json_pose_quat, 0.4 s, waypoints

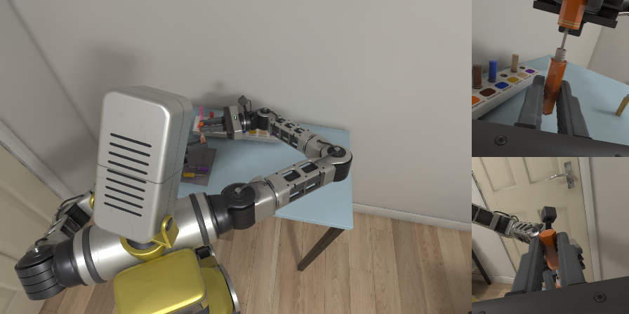R 392 -230 240, 20 98 -1, 98 -20 0, 16. L 393 -223 149, -2 -100 0, -100 2 0, 15. Base. Camera -216 -89 999, 50 -22 -84, -35 -94 3
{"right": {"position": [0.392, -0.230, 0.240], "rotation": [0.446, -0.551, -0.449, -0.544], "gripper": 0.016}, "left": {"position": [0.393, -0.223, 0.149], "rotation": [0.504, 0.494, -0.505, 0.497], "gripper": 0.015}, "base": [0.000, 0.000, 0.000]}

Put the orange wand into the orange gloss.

{"right": {"position": [0.392, -0.228, 0.220], "rotation": [0.446, -0.551, -0.450, -0.543], "gripper": 0.000}, "left": {"gripper": 0.000}}
